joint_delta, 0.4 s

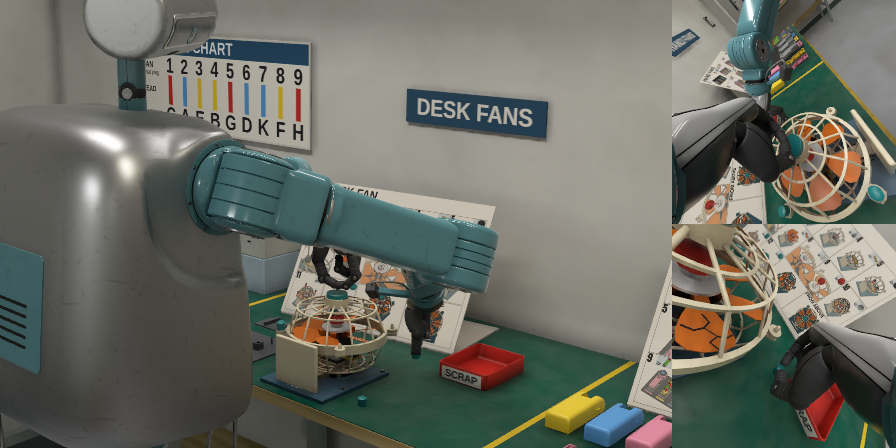R joints 74 31 -92 81 54 -40 31, 572 -110 848, -1 0 -100, 85 53 -1, 3, tips 17 34 107, 18 57 110, 6 45 63. L joints 69 24 -67 91 75 -65 -16, 491 8 957, 0 0 -100, -26 96 0, 0, tips 18 -40 106, 19 -50 107, 6 -45 63. Torso joints 332. Base. Camera -754 -1112 1478, 72 65 -23, 67 -74 1

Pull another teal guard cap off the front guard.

R453478502450445534527497t501510494i502489493m500500500 L500501500500500500500500t501492496i501508496m500500500 B500500500
